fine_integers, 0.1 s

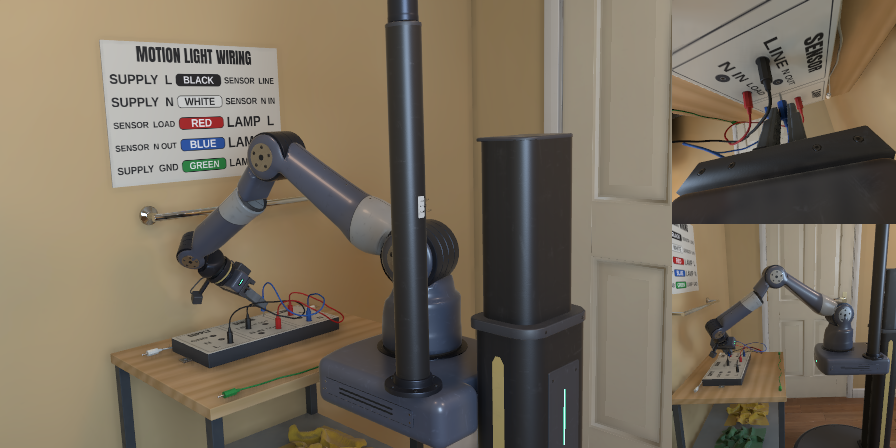R 610 -17 91, -6 -72 -69, 100 -9 0, 13. Base. Camera -751 886 516, 75 -64 -15, -65 -76 -4
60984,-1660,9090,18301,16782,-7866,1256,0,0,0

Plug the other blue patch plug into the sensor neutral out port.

60997,-1682,7969,18322,16807,-7839,0,0,-3,1
